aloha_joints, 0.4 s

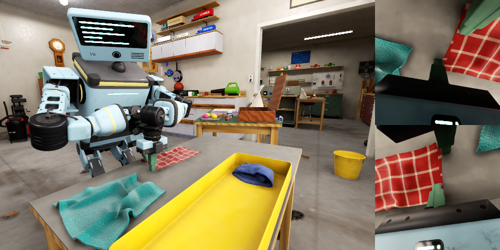R joints 100 24 -89 126 44 -97 99, 423 -46 17, 38 4 -92, -1 -100 -5, 0. L joints 107 -3 -84 69 77 -91 -110, 507 -82 14, -8 -1 -100, 3 100 -1, 0. Torso joints 295. Base. Camera 1058 -471 302, -67 72 -18, 74 67 -2
[1.876, -0.058, -1.463, 1.207, 1.336, -1.595, -1.918, 0.00, 1.750, 0.422, -1.555, 2.194, 0.774, -1.686, 1.728, 0.00, 0.295, 0.000, 0.000, 0.000]

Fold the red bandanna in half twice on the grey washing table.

[1.873, -0.059, -1.465, 1.203, 1.336, -1.592, -1.922, 0.00, 1.737, 0.435, -1.564, 2.220, 0.762, -1.693, 1.741, 0.00, 0.294, 0.000, 0.000, 0.000]
